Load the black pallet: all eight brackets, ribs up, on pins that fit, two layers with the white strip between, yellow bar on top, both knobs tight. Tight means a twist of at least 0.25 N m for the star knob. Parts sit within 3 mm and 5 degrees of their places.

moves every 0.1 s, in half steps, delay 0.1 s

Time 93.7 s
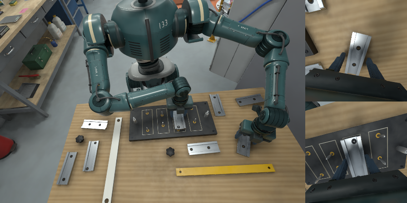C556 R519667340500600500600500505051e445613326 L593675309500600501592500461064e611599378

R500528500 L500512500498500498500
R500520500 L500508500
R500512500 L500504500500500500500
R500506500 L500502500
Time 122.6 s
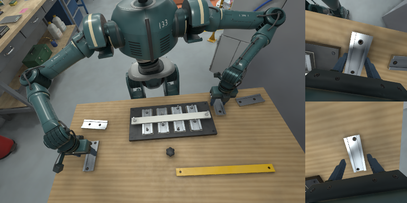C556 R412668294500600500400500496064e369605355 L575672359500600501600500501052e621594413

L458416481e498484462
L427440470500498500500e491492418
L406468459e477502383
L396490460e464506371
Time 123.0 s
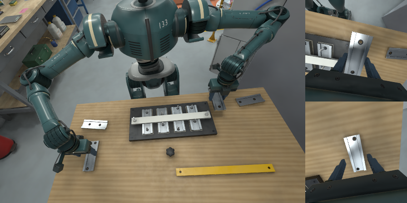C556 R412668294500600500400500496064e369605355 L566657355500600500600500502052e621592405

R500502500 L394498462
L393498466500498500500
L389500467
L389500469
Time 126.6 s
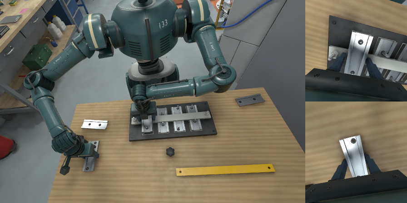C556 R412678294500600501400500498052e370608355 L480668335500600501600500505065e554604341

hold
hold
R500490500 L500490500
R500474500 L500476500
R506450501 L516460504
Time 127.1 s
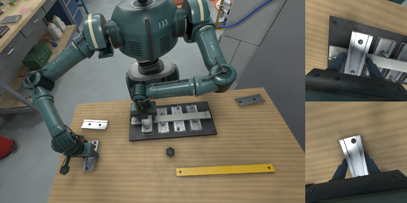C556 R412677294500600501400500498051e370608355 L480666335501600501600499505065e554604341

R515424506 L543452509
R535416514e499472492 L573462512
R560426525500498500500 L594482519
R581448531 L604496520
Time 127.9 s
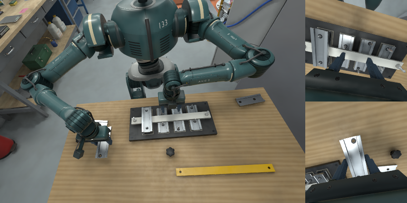C556 R439656305500600501400500497051e377605346 L517658343500600500600500505065e590597355

R600498538500498500500 L606500520500516498500
R600500538 L606500520500528500500
R600500540 L606502520500538500500e580480598
R600500540 L606500520500544500500
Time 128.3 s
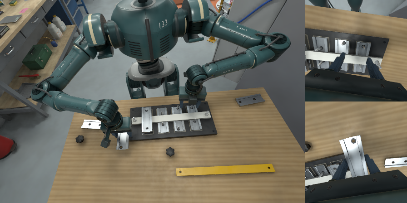C556 R458656312500600501400500496051e386608339 L536658347500600500599500490065e605596368

R598498537e579510459 L606500520500546498500
R600500538e583510463 L606500520500546498500
R600500540500498498500e590510468 L606500520500546500500
R600498540 L606500520500548500500
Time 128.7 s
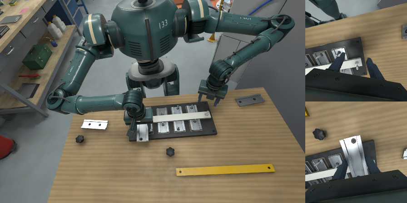C556 R479656321500600501400500496051e403611330 L559658351500600500591500458065e618592392

R598498539 L606500522500548498500
R600500540 L606500522500548498500
R600502540500498500500e598480485 L606500520500546500500
R592504537e592474490 L606500520500546500500
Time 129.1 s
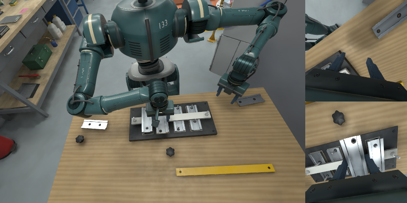C556 R501657330500600501400500496051e424613326 L582658356500600501571501429065e622591416

R581506529e580492501 L606500520498548498500
R564512525e564506507 L606500520498548498500
R546516517 L606500520500546498500
R529518511 L596506519500544498500
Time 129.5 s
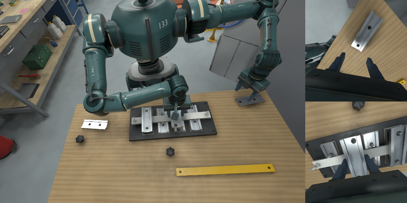C556 R517659336500600501400500495051e441611325 L604658361500600500543500410065e620590431

R513516506 L581518515500540500500
R504514500 L557530511500530500500
R500508500 L528538505500518498500
L508534501500510498500
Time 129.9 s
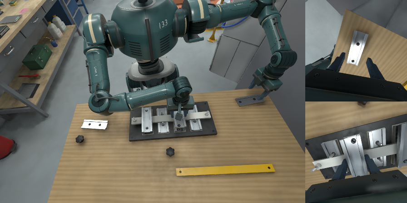C556 R519662337500600501400500495051e445612326 L619662364499600501519501402065e619589436

L500526500
L498516500
L500508500
L500504500
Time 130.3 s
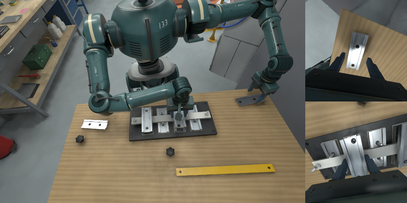C556 R519662337500600501400500495051e445613326 L620667364500600501516501401065e620589435

hold
hold
hold
R500502500500502500500 L500512502
R500504500 L498528502
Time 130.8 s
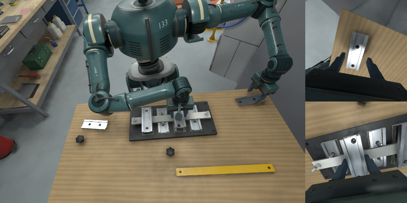C556 R519662337500600501400500495051e445613326 L620668364500600501516501401065e620589435

R502510500 L498538502
R500514500 L500540500498498500500
R500516500 L500532500
R500516500 L500522500
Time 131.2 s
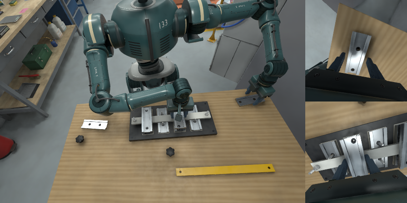C556 R519664337500600501400500496051e445614327 L620675364500600501517501401065e620590432

R500514500
R500510500
hold
hold
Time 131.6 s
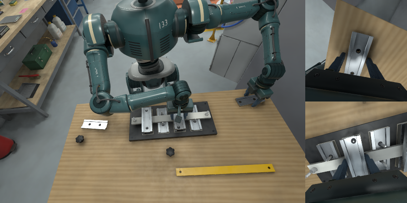C556 R519668337500600501400500496051e445615327 L620678364500600500517500402065e620590431

R500500500500500502514 L500500500500500500476
R500500500500500502513
hold
hold
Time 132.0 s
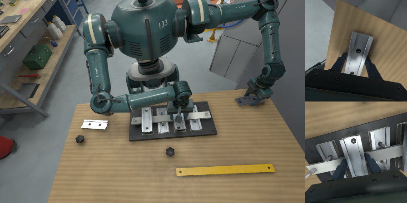C556 R519668337499600501400499496062e445615327 L620678364500600500517500402052e620590431

R500498500 L500498500
R500482500 L500482500
R494464499 L500458500500504500500
R468448494500492498500 L500426500500516500500
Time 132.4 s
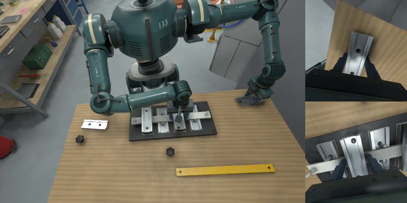C556 R519665337499600501400499496064e445613327 L620675364500600500517500401052e620589433

R439440491500480500500 L494406499500530500500e495500528
R413456488500470500500 L465414488500544500500e499504512
R397480486500464500500 L432440478500554500500e504504486
R387496485502460500500 L409468470500560500500
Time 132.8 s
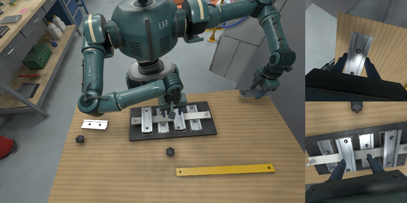C556 R508655335500600500401500483064e434609324 L617660364500600500497500400052e619589437

R387500487502460500500 L395490468500560500500
R386500491500460500500 L391500466500558500500
R386500493500460502500 L391500466500558500500
R386502495500460502500 L391498468500558500500e506504410
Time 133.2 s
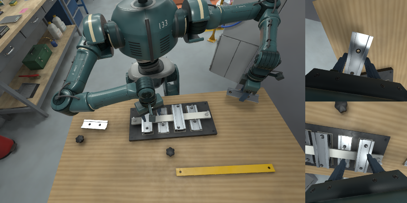C556 R481655332501600501412501452064e403607329 L593656356501600500450500413052e622590422

R386502497500460502500 L391498468500558500500e499500401
R385500501500460500500 L389498465500558500500
R387500503502460500500 L391500468500558502500
R387500503502460502500 L391500468500558502500
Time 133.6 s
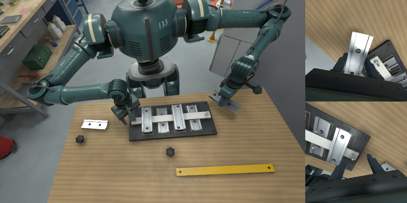C556 R460655332500600500428501431064e385603338 L573656349501600500421501438052e621591405

R387500505500460502500 L393498468500558500500
R388500507500462500500 L401500469500552500500e454502394
R388500509500460500500 L413502472500546500500e454498410
R388502513500460500500 L434512480500536502500
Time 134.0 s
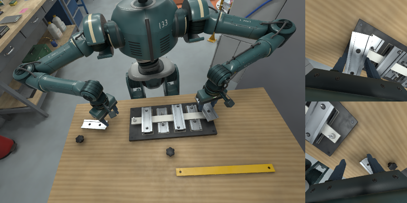C556 R436655332500600501450501413064e365598359 L550656342501600500403501476052e613592381

R392508516500460500500 L457522487500524502500
R404522513500462502500 L481524494500512500500
R422538511502468502500 L494520497
R451546507500476502500 L500512500
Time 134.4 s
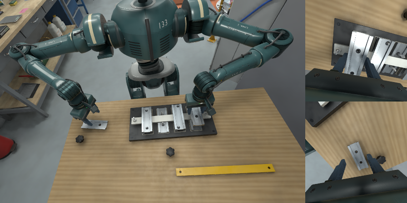C556 R411658335500600501480501402064e355589385 L540660339501600500400501496052e606594370

R477546503500484500500 L500506500
R492536501500492500500
R498524500
R500512500
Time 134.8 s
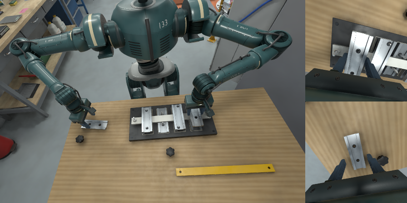C556 R406666336500600501490501401064e354589386 L540662339501600500400501495052e606595370

R500506500
hold
hold
hold
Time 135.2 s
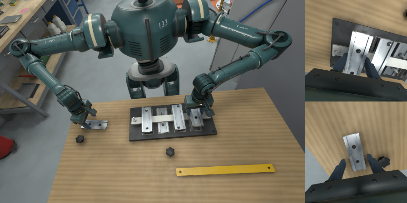C556 R406668336500600501490501401064e354590385 L540662339501600500400501495052e606595370

R500514502 L502502500
R500528502500498500500 L502504500500498502500
R502540500 L500510500
R500540500 L500514500
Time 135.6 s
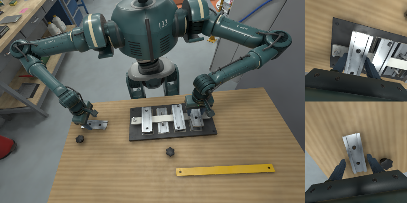C556 R406673336500600501491501400064e355591384 L540663339500600500400500494052e606595371

R500534502 L500516500
R500522500 L500516500
R500510500 L500514500
L500512500
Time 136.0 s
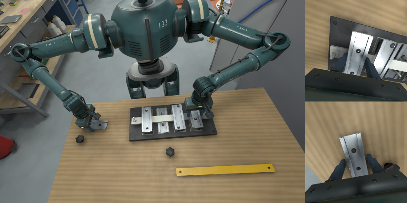C556 R406678337500600501491501400064e355592382 L540666339500600500400500495052e606597371

hold
R500500500
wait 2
R500500500500500500476 L500502500498500500514
L500502500498500500510
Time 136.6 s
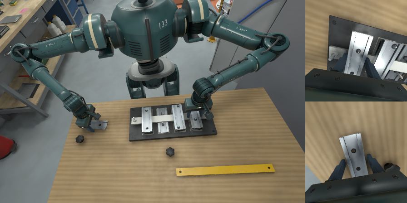C556 R406678336500600501491501400063e355592382 L540667338500600500400500495055e606597371

hold
hold
hold
hold
R500490500 L500488500
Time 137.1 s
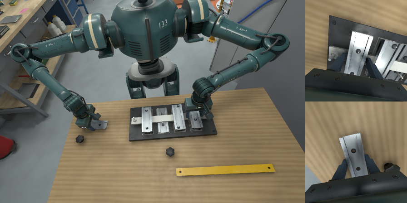C556 R406678336500600501491501400051e355592382 L540667339500600499400500495062e606598371

R500474500 L500472500
R506450499500506500500 L503448494500492500500
R517424496500516500500 L506424487502476500500
R539416492500526500500 L515428459502460500500e500464496
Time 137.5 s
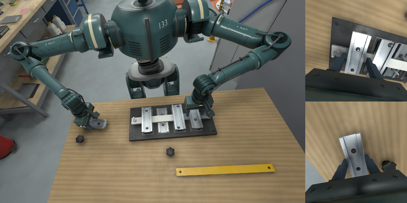C556 R407673336500600501489501401051e355591383 L540662338500600499400500492062e607595371

R564428489500536500500 L527460425500448500500e491476487
R586450486500542500500 L533488401500442500500e486492480
R599470483500544500500e536526399 L536500393500438500500e475500475
R606486486500546500500 L538500394500438500500e473502469
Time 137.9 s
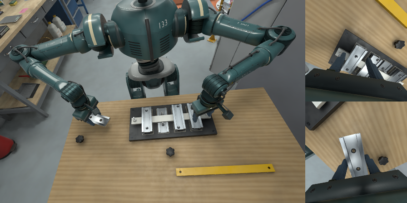C556 R419658334500600500465501406051e357593376 L545652324500600500409500458062e605590369

R608494490500546500500 L538500394500438500500e468500464
R607500494500546500500 L538502396500438500500
R607498494500546500500 L538500394498436498500
R609498496500546498500 L536502395498438498500
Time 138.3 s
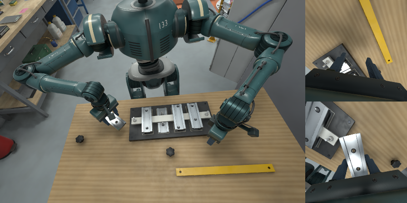C556 R442656332499600501436500423051e370600352 L553652302500600501438501422062e598591361

R609500500500544498500 L536504395498438500500
R608500504500544500500 L530520411498442500500
R606500508500546500500 L521548442498448498500
R608500510498546500500 L512564469498456498500
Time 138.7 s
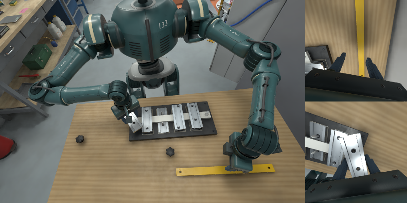C556 R465656332499600501415500448051e390606335 L561653281500600501478501402062e585593351

R607500512498546498500 L505562489498468498500e481522492
R599504513500542498500 L502546496498482500500
R587508516500538500500 L500530500
R571512514500530500500 L500518500
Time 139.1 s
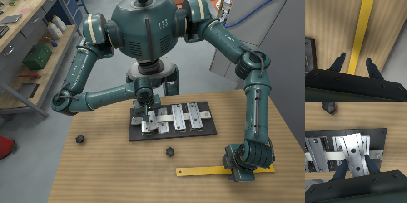C556 R489657335500600501402500482051e418611326 L563666277500600500503500400062e580598348

R551516510500520498500 L500510500
R530518505500510498500
R514518502
R506512501
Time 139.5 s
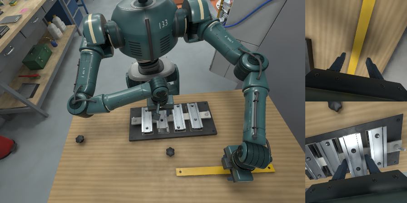C556 R499661337500600501400500495051e425614326 L563668277500600500503500400062e580599348

R502508500500500500500
hold
hold
hold
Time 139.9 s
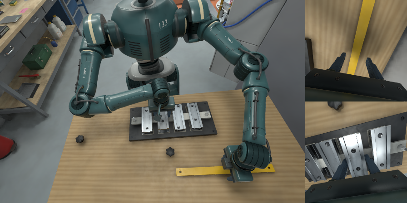C556 R499662337500600501400500495051e425614326 L563667277500600500503500400062e580599348

hold
R498502502498500500500 L500514502502500500481
R498506502 L500528502
R498512500 L498538502
R500514500 L500540502
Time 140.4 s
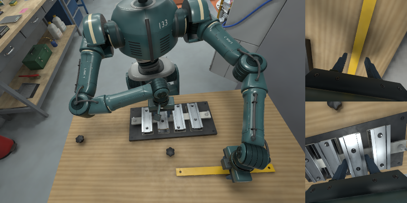C556 R499663337500600500400500495051e425615326 L563670277500600501503501400048e579601348

R500516500 L500534502500500498500
R500516500 L500524500
R500514500
R500512500 L500502500
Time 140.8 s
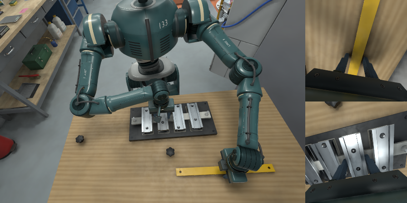C556 R499667337500600500400500495051e425616326 L562677277501600501503501400043e577604348

hold
hold
hold
R500502500498500500514 L500500500500500500476
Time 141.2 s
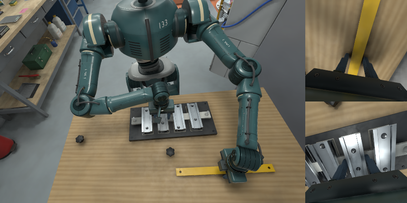C556 R499668337500600500400500495051e425617327 L562678277501600501503501400043e577605348

R500502500498500500510
hold
hold
hold
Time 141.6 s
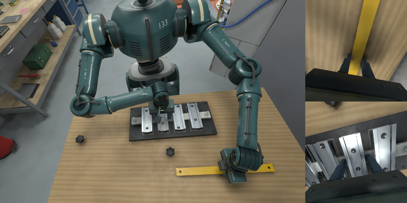C556 R499668337500600500400500495061e425617327 L562678277501600501503501400030e577605348

hold
R500492500 L500492502
R498478500 L498478504
R484456498500492500500 L486458515
R460438494500478500500 L468444537
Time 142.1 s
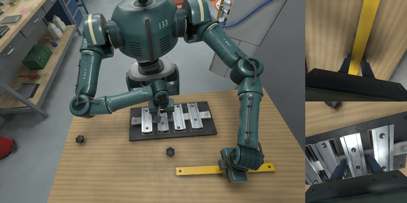C556 R499665337500600500400500494061e425616326 L562675278501600501503501400030e578604348

R435442487500460500500 L449446559e551466526
R411464482500444502500 L438458571e544472523
R398486480502434502500 L431472579502500502500e534482520
R392496478502432500500 L430478583e524488515
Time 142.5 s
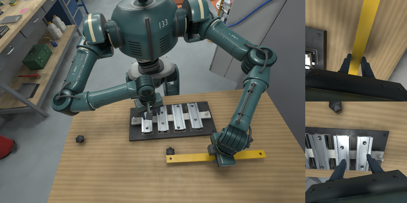C556 R484655334500600499408500462061e412608326 L551665290501600500503500400030e587598353

R394500480500432500500 L430478583e519486512
R394500480500432502500 L430478583500498500500
R392500480500430502500 L428478580
R392500478500430500500 L428478580
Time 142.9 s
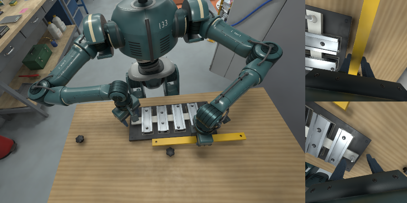C556 R458655329500600500443500418061e383603339 L534661310501600500505500400030e592595356

R392500478500432502500 L428478580
R392500480500432502500 L428478582
R394500480502430502500 L435480577
R394500480502430500500 L442484568e476494483
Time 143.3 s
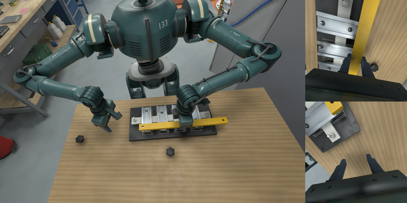C556 R438655324500600500483500402061e370599352 L521657325501600500505500400030e590594354

R394500478500430500500 L452490555e474496483
R392500478500430502500 L461494542e478500485
R394502480500432502500 L475500529e485502490
R394502478500432500500 L486504517e493502495
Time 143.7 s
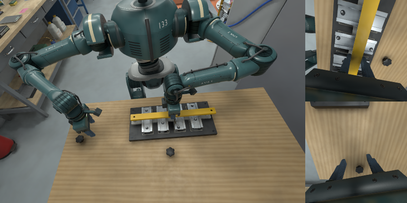C556 R415655320500600500533500406061e360594368 L512655335501600500504500400030e584594350

R404514481500434500500 L493508509e496504498
R417528483500440502500 Le496500498
R443538488500452502500 L498502500
R468542494500468500500
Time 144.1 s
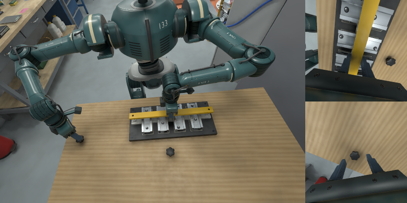C556 R396659315500600501571500429061e356592378 L510657337501600500504500400030e583595350

R486536498500482500500
R496528500
R500518500
R500508500
